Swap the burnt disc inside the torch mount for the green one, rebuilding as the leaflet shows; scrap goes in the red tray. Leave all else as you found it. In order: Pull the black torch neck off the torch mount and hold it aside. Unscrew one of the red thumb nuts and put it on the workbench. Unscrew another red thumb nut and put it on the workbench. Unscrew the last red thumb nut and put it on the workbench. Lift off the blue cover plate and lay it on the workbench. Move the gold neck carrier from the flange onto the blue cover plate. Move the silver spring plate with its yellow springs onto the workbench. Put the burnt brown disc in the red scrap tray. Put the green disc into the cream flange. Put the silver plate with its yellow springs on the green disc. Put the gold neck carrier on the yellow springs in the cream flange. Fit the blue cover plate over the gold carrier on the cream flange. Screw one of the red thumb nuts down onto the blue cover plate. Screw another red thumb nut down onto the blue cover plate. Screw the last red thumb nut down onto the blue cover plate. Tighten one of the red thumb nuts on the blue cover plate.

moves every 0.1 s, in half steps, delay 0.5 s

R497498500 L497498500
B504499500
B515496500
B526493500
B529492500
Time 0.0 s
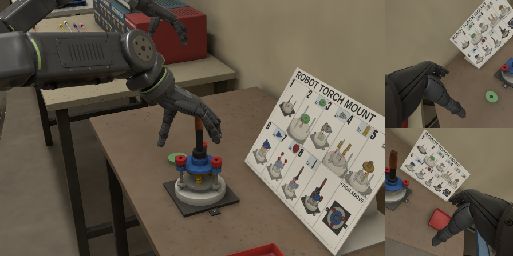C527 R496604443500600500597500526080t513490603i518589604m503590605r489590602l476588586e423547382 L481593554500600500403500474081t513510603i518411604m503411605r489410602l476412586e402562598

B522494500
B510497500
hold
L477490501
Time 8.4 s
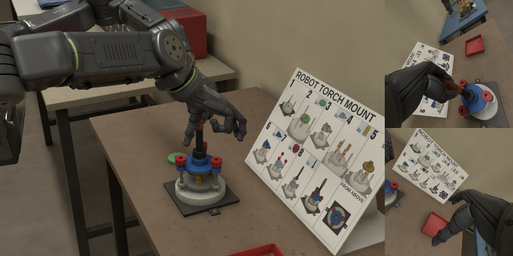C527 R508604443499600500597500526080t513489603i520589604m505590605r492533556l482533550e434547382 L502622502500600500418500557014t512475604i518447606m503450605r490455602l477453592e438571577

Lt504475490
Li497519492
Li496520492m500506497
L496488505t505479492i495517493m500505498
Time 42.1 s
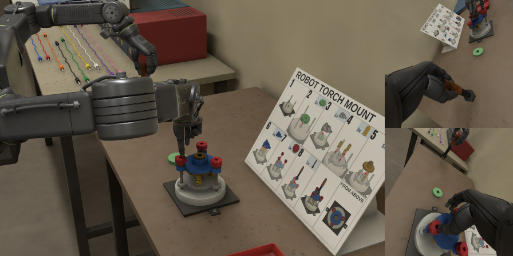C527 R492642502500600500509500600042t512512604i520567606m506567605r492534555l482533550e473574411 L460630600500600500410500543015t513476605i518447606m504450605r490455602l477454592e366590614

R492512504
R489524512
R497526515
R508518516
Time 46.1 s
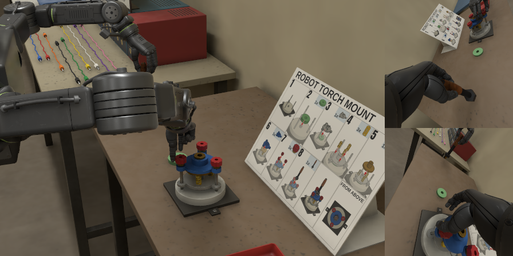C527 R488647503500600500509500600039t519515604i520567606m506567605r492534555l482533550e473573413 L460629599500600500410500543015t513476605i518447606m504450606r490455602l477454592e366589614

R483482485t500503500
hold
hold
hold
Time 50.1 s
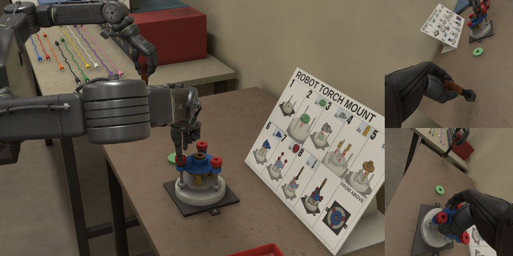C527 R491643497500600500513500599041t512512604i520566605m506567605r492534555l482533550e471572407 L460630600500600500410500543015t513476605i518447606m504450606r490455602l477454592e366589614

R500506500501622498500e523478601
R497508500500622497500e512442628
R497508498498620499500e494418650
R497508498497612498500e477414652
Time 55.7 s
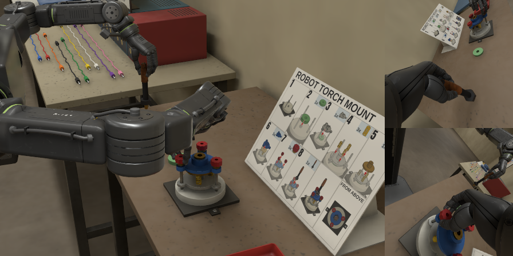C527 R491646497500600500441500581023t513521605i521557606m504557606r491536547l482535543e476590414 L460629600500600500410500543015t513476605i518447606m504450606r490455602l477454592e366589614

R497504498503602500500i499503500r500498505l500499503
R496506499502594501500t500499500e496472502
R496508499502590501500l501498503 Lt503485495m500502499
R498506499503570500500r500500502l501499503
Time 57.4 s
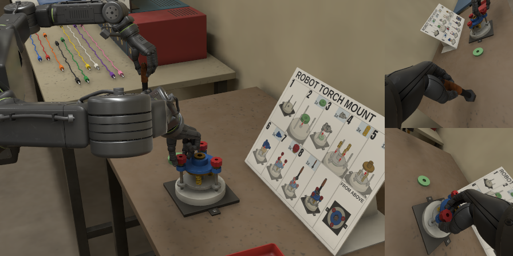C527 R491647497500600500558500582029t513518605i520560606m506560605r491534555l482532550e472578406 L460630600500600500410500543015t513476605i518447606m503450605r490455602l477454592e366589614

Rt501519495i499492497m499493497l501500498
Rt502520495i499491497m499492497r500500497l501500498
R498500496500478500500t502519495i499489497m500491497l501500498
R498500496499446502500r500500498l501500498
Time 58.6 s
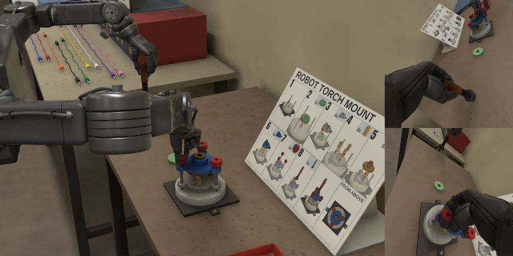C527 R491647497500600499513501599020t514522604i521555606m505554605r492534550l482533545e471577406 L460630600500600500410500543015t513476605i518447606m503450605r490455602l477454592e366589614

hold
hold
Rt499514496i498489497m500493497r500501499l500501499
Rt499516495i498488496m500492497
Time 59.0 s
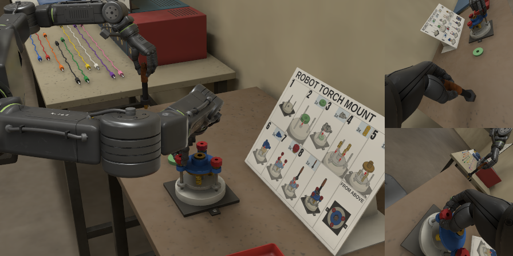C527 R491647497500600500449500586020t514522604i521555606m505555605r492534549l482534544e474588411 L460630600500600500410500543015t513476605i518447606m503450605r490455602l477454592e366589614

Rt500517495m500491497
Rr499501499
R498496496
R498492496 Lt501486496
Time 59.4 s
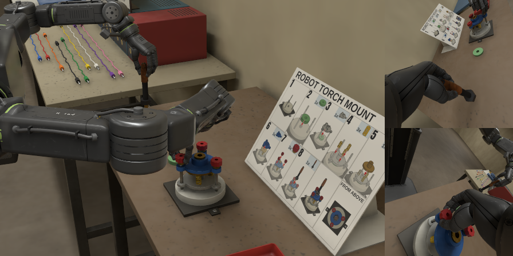C527 R491646497500600500430499571020t514522605i520555606m505555605r492535548l482535543e476591417 L460630600500600500410500543015t513476605i518447606m503450605r490455602l477454592e366589614

R498486496
R501480496t500515496i498490497m500492497
R499474494t500512497i498491498m500494498
R502476487500506500500
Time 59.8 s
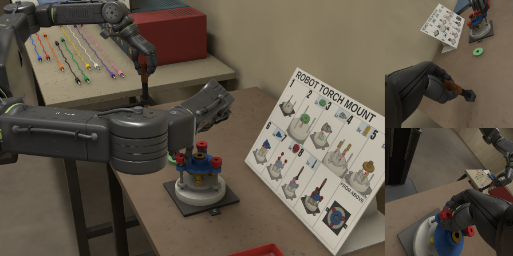C527 R491646497500600500430500571020t513522604i521555606m505555605r491536547l482535542e477591417 L460630600500600500410500543015t513476605i518447606m503450605r490455602l477454592e366589614

R504482478500516500500
R508498469500536500500e484486454
R511514461500556500500
R515532449500572500500t501514496i498491497
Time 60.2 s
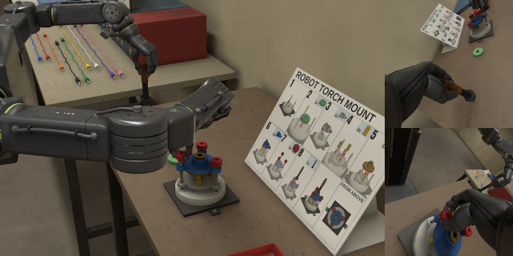C527 R491644497500600500430500571020t513521605i521555606m505554605r491536547l482536542e476590417 L460630600500600500410500543015t513476605i518447606m503450605r490455602l477454592e366589614

R517542440500582500500t502516496i498490497m500493497
R519548434500586500500t502518495m500492497
R520548433500588500500t502519494i498489496e457492426
R521550431500588500500e461488439
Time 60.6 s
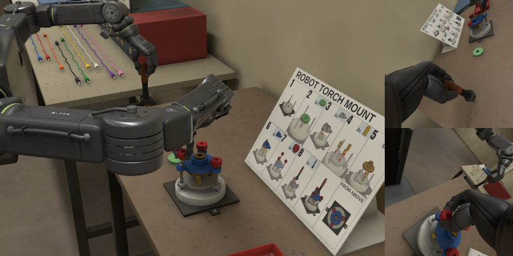C527 R492642493500600500440500580021t513521605i520555606m505554605r491536547l482536542e475588412 L460630600500600500410500543015t513476605i518447606m503450605r490455602l477454592e366589614

R520548433501588498500e466486452
R519550434501586498500
R518546439501584498500
R514538451500576500500
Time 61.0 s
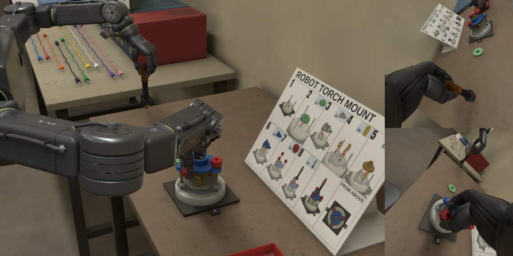C527 R495650483500600499486501599021t513521605i520555606m506554605r491536547l482536542e469588398 L460629600500600500410500543015t513476605i518447606m503450605r490455602l477454592e366590614

R512528464500564500500
R508524476501542498500
R507526480501524498500
R503530485 Lt503485496
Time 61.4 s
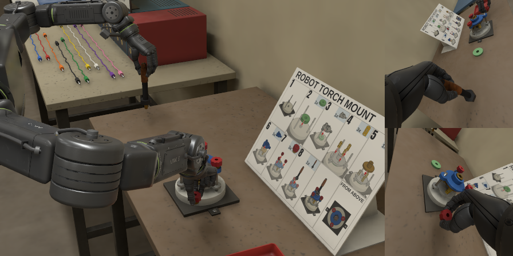C527 R499659471500600500540500592021t513521604i520555606m506554605r491536547l481536542e462586388 L460630600500600500410500543015t513476605i518447606m503450605r490455602l477454592e366589614

R502532487
R500528493
R501522496498500499500
R498516499
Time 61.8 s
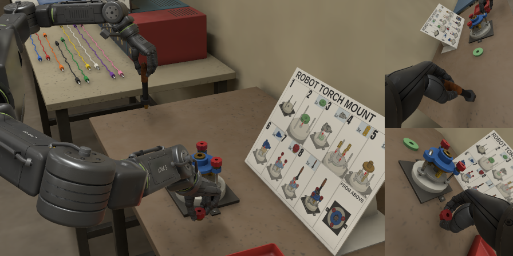C527 R501664465500600501569500572021t513521604i520555606m506554605r491536547l482536542e459590384 L460629600500600500410500543015t513476605i518447606m503450605r490455602l477454592e366589614

R498512499
R497510498
R498508499
hold
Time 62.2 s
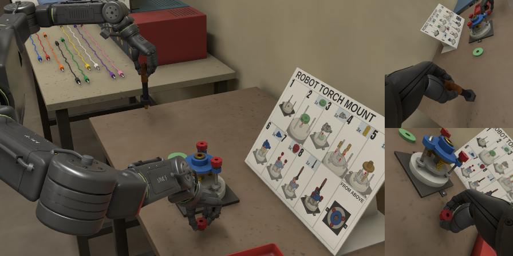C527 R502670463500600501571500571021t513521604i520555606m506554605r491536547l481536542e458593384 L460629599500600500410500543015t513476605i518447606m503450605r490455602l477454592e366589614

R498502499
hold
hold
hold
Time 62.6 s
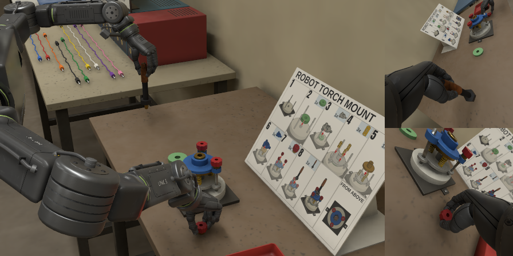C527 R502672463500600500571500571021t513521604i520555606m506554605r491536547l482536542e459594385 L460629600500600500410500543015t513476605i518447606m503450605r490455602l477454592e366589614

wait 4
R498502499t501509498i499494499m500496499
Rt500499500i500499500m500499500
Ri500501500m500501500
R497500498t500499500i500502500m500502500
Rt500499500i500502500m500503500
R498496499t500498500i500503500m500503500
Rt500493500i500508500m500509500r500499503l500499503
R498492499i500508500m500509500l500499502
R498480499t500496500r500499506l500499503
R497464500l501498503
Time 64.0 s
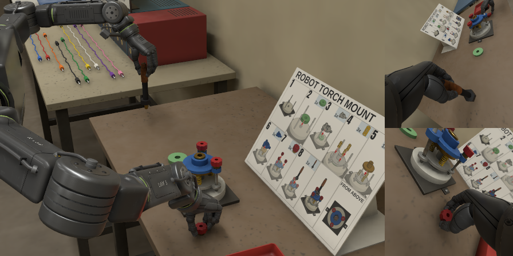C527 R502673463500600500571500571025t513519605i520557606m506556606r491536547l481536542e459595385 L460630600500600500410500543015t513476605i518447606m503450605r490455602l477454592e366589614

R501448508500504500500l501499504e503472500
R504440518500512500500r500500502
R509442532500536500500l501499502
R511448543500558500500r500500501l500500501
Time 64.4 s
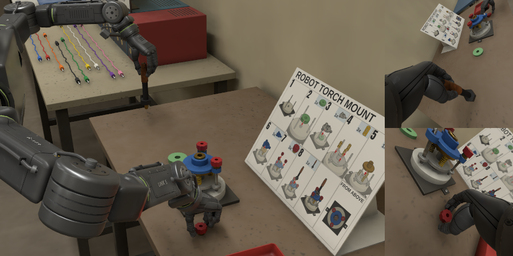C527 R502672463500600500571500571039t513513605i520565606m506565606r491535549l481535544e459595385 L460629600500600500410500543015t513476605i518447606m503450605r490455602l477454592e366589614

R515448553500574500500l500500501
R518444563500580500500r500499501l500500501e559488585
R520442567501582498500e561474602
R519442569501582498500e559450623
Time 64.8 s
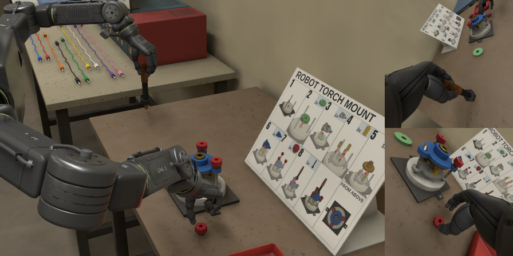C527 R503663465500600500574500567041t513512605i520566606m506566606r491535554l482533548e459591384 L460629599500600500410500543015t513476605i518447606m503450605r490455602l477454592e366589614

R519440569498582499500e550426638
R517442567498580499500e535402652
R516450559498578499500e515394652 Lt501485496m500501500
R514462548498570499500e496402641
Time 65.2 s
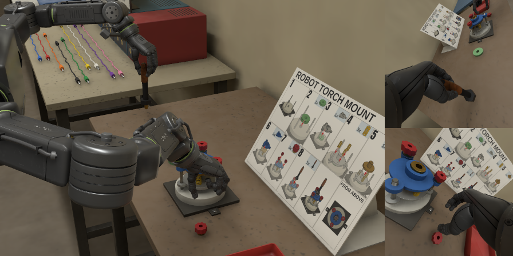C527 R505655473499600500594501535041t513512605i520566606m506566606r491534555l482533550e466590394 L460629599500600500410500543015t513476605i518447606m503450605r490455602l477454592e366589614

R511486535498550499500e490436612
R508510526498530499500e491468583
R505530514e495488558
R502536504e496494539
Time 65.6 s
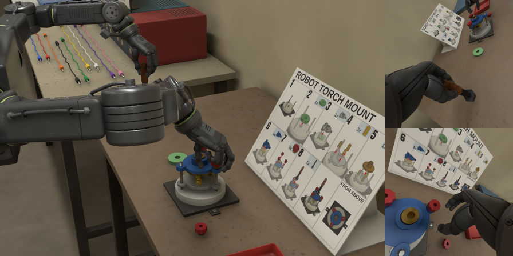C527 R509644487499600501598501479041t513512605i520566606m506566606r491534555l482533550e475578416 L460629600500600500410500543015t513476605i518447606m503450605r490455602l477454592e366589614

R498526499e497496525
hold
hold
hold
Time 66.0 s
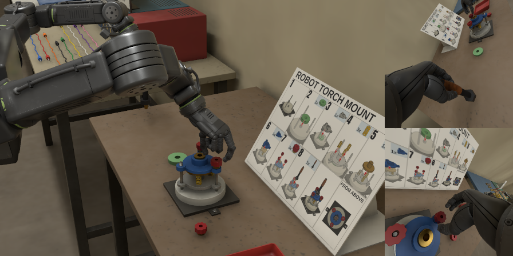C527 R511642494499600500588500453041t513512605i520566606m506566606r491534555l482533550e475565437 L460630600500600500410500543015t512476605i518447606m503450606r490455602l477454592e366589614

hold
R501512496t500504500i500494499m500494499
R501516496
Ri500494500m500495500
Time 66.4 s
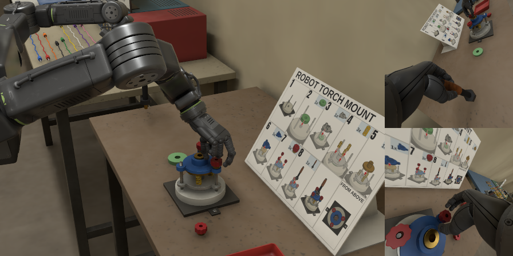C527 R512646495500600500587500451040t513514604i520566606m506566606r491534555l482533550e474564442 L460629600500600500410500543015t512476605i518447606m503450606r490455602l477454592e366589614

Ri500496500m500496500 Lt503485496m500502499
R502516494i500496500m500496500
Rt500501500i500495500m500495500
Rt501500500i500495500m500495500
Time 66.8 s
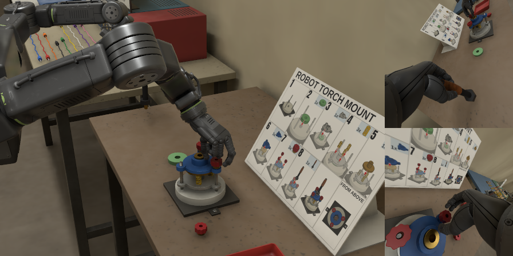C527 R512646495499600500587501451037t512514604i520563605m506563605r491534555l482533550e474564442 L460629600500600500410500543015t512476605i518447606m503450606r490455602l477454592e366589614

Ri500495500m500501500
Rt501506500i500498499m500499499
Rt501515499i499495498m499494498r500500498l500501498
Rt502526495i498490496m499489496l501500498
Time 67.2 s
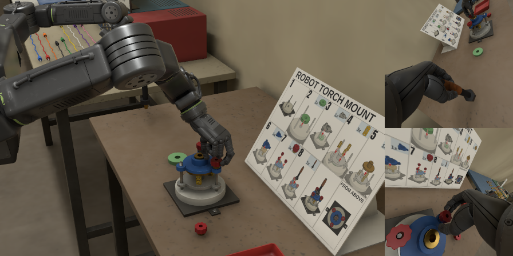C527 R512646495499600501587501451032t512513604i520557605m506558605r491534555l482533550e474564442 L460629600500600500410500543015t513476605i518447606m503450605r490455602l477454592e366589614

Rt503531491i498487495m499487494r500500497l501500498
Rt503526492m500488495l501500498
Rt504526491i498487496m500487496r500500498
Rr500500498l500500498
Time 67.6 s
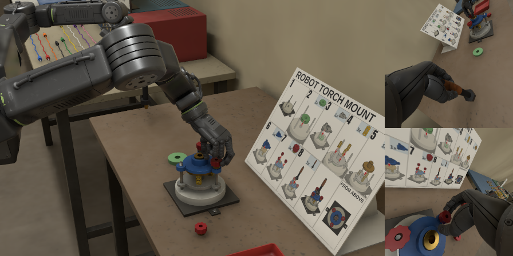C527 R512646494499600501587501451031t512512604i520554605m506557605r491534555l482533550e474564442 L460629600500600500410500543015t513476605i518447606m503450605r490455602l477454592e366589614

Rr500500498l500500498
Ri498486495m499487494r500500498
hold
Rr500501498l500501498
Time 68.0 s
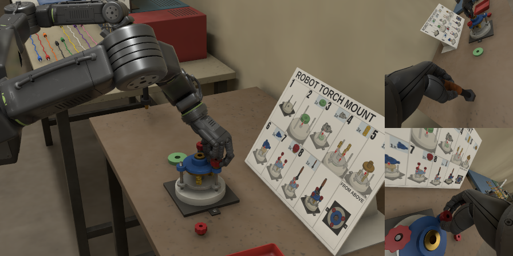C527 R512647494499600500587501451020t512520603i520552604m505554604r491534553l482533547e474565442 L460630600500600500410500543015t513476605i518447606m503450605r490455602l477454592e366589614

hold
R494508498
R490508500502498501500
R486508502502484501500m500487495r500501499l500501499
R483508503500468500500
R484508501500456500500
R486508499499452502500t502522492i496483494m500485494r500501499
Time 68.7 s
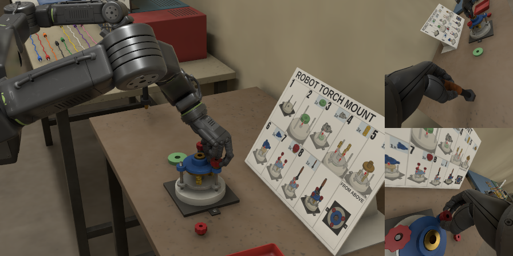C527 R512647494500600500587500451019t512521603i521552605m504553604r492534549l482534544e474564443 L460629600500600500410500543015t513476605i518447606m503450605r490455602l477454592e366589614

R488508499500452503500
R488510499500450503500t498519493i496480493m501484493e506520448
R488510499500450503500e510538435
R490508497500450503500t495519493i498478492e509542434
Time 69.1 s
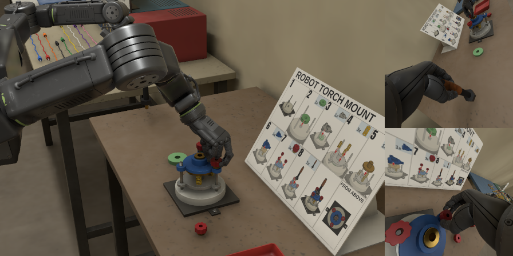C527 R512647495501600500591499458019t514523603i521554605m504555605r492535548l482535543e474564441 L460629599500600500410500543015t513476605i518447606m503450605r490455602l477454592e366589614

R488508499500450503500t496520492i499481493m501486494e506544438
R488508499500450503500e503538442
R488508499500450503500e498524452
R491508496502450501500t499520492i496481494m501484494e495514459
